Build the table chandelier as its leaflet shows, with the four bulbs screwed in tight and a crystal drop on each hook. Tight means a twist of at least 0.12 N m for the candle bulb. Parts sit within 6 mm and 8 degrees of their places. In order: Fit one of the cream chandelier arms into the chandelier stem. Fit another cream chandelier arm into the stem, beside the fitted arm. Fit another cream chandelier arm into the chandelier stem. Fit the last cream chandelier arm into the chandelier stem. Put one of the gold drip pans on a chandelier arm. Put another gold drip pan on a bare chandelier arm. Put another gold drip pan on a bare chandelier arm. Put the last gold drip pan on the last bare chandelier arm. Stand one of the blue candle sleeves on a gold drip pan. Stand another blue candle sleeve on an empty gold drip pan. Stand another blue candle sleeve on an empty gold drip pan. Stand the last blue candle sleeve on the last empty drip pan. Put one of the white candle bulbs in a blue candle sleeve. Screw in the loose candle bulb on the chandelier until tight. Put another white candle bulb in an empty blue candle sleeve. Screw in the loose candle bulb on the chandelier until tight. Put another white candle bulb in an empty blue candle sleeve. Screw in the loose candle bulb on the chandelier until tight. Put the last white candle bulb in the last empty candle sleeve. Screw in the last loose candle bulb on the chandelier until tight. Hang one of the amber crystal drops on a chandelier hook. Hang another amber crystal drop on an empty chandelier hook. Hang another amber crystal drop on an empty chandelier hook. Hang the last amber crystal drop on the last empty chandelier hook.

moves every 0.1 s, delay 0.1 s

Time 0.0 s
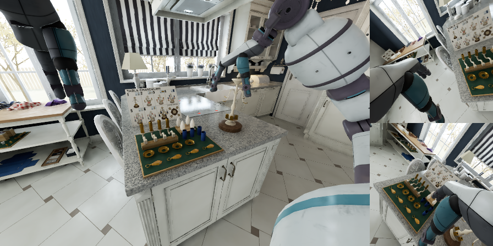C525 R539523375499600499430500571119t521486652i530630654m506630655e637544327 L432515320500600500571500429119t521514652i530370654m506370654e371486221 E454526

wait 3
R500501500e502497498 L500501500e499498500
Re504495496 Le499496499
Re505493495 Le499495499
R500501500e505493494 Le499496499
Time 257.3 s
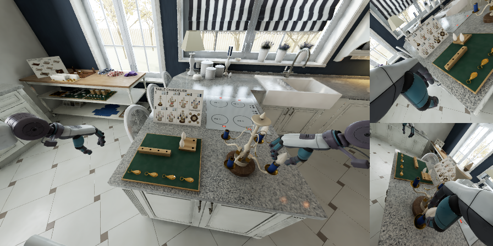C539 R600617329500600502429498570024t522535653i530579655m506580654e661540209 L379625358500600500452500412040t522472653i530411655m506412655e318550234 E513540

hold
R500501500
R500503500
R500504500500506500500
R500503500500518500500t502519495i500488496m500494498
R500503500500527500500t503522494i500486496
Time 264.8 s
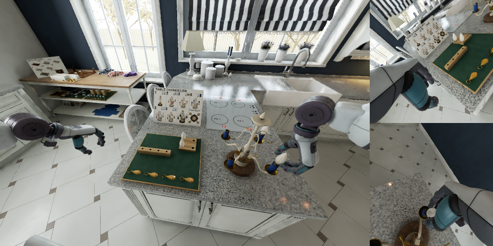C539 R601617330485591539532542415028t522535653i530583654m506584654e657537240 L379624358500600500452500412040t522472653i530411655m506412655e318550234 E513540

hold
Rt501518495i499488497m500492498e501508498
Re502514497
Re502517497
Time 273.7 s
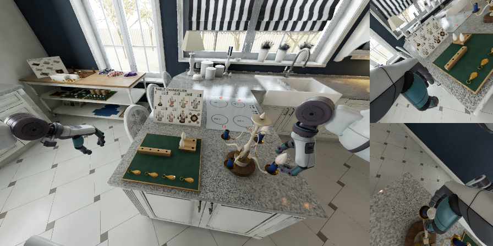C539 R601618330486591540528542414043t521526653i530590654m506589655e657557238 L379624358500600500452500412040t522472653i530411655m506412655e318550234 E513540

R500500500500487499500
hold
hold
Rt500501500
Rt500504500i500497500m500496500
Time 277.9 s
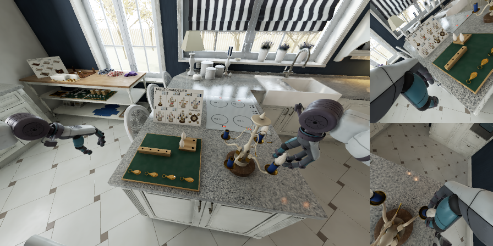C539 R601619331463590520580543459026t522534653i530580654m506582654e658560234 L379625358500600500452500412040t522472653i530411655m506412655e318550234 E513540

R500500498499523500500t502514497i499489497m500496499
R500500498499522500500e497511506
R500499499500515500500
hold
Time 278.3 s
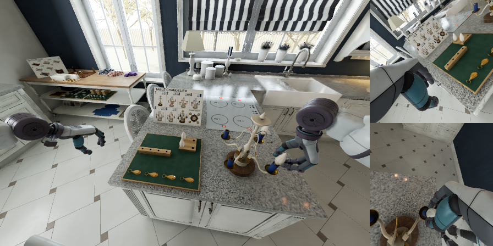C539 R601619330470591530565542437027t522534653i530581655m505582654e657563236 L379625358500600500452500412040t522472653i530411655m506412655e318549234 E513540

R500499500500501500500
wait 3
Rt502511497i500492498m501497499
Rt501504499i500497499m500499499
Rt500499500i500501500m500501500
hold
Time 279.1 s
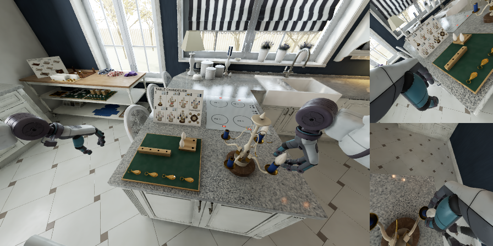C539 R601619330470591530565542436029t522533653i530582655m505583654e657563236 L379625358500600500452500412040t522472653i530411655m506412655e318550234 E513540

Rt500499500i500501500m500501500
Rm500501500
Rt500498500i500502500m500503500
Rt500494500i500507500m500506500
Rt500495500i500507500
Ri500504500
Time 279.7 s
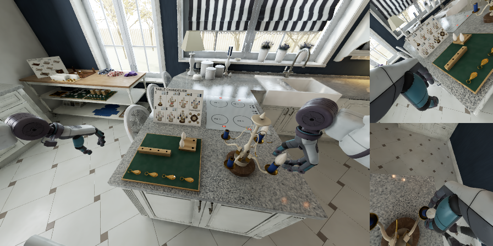C539 R601619330470591530565542436040t521528653i530588655m505589654e657563236 L379625358500600500452500412040t522472653i530411655m506412655e318550234 E513540

hold
Rm501500500
R500500500500498500500
R500500502500480500500
R500500504500459500500
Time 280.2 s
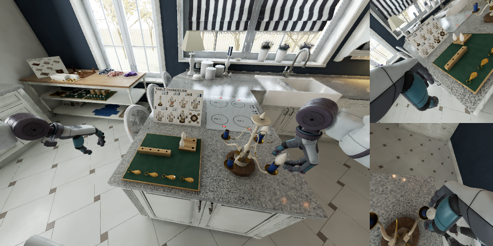C539 R601619331467591527570542443042t521527653i530589655m506590655e657563235 L379625358500600500452500412040t522472653i530411655m506412655e318550234 E513540

R500500504500447500500
R500500504500444500500
R499500503500443500500
R498500503500443500500
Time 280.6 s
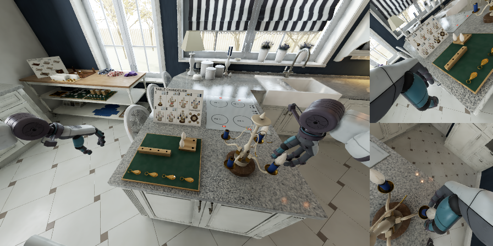C539 R600619331458591492589542516042t521527653i530589655m506590655e658561232 L379625358500600500452500412040t522472653i530411655m506412655e318550234 E513540

R497500503500443500500e503494491
R496500503500443500500
R496500502501443500500
R496500501501444501500
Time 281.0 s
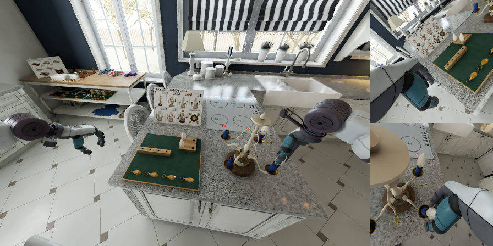C539 R599619331477591464550542575042t521527653i530589655m506590655e658560230 L379624358500600500452500412040t522472653i530411655m506412655e318549234 E513540

R496500500500444501500e501496498
R496499499500443501500
R496499498500443501500
R496500497500444501500
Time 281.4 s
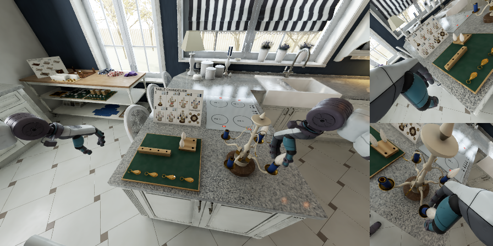C539 R599619330505590458490543590042t521527653i530589655m506590655e658559231 L379625358500600500452500412040t522472653i530411655m506412655e318550234 E513540

R497500497500444501500
R498500497500443500500e498500509
R498500496499443500500
R499500496499442500500
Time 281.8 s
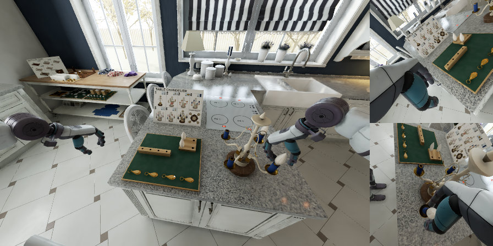C539 R599618329536591478424542549042t521527653i530589655m506590655e658560234 L379624358500600500452500412040t522472653i530411655m506412655e318550234 E513540

R500500495499441501500
R501500495499441500500e497501511
R502500495499441500500e497499511
R502500496498441499500e497499511
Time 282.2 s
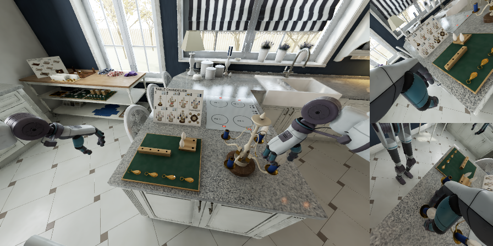C539 R600619329542591508410542486042t521527653i530589655m506590655e657561237 L379624358500600500452500412040t522472653i530411655m506412655e318550234 E513540

R503500497498441499500e497500510
R504500498499440499500
R505500499499440499500
R505500499499441499500
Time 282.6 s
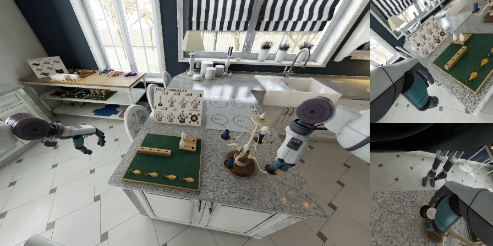C539 R601619330522590537451543424042t521527653i530589655m506590655e656561239 L379625358500600500452500412040t522472653i530411655m506412655e318550234 E513540

R504500500499441499500e500496501
R504500501499441499500e501494499
R504500502499446499500e502495498
R503500501499466499500
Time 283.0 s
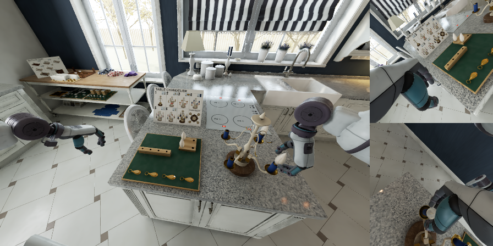C539 R601619330489590541521543412042t521527653i530589655m506590655e657559238 L379625358500600500452500412040t522472653i530411655m506412655e318550234 E513540

hold
hold
hold
Ri500499500
Rt500504500i500495500m500496500
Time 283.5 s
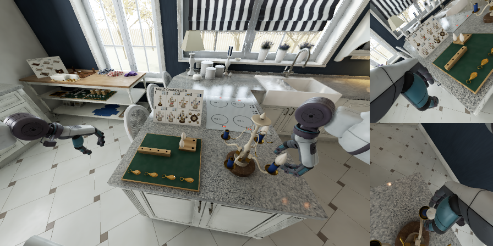C539 R601618330485591539531542415042t521527653i530589655m506590655e657559238 L379624357500600500452500412040t522472653i530411655m506412655e318549234 E513540

Rt500507500i500494500m500493500
Rt500505500i500494500m500495500
Rt500504500i500494500m500495500
Rt500504500i500499500m500495500
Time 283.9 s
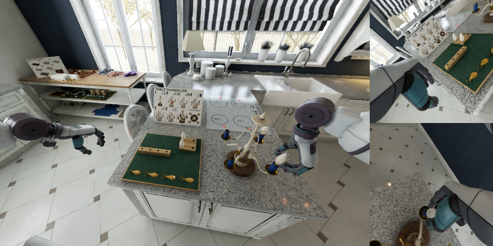C539 R601618330485591539531542415030t522532653i530582655m506583655e657559238 L379624357500600500452500412040t522472653i530411655m506412655e318549234 E513540

Rt500503499i500497499m500499499
Rt501510498i500493498m500498499
Rt501514496i499490497m500496498
R499500499501514500500
R497500498501536500500t501514496i499489497m500494498
R496500498500553500500
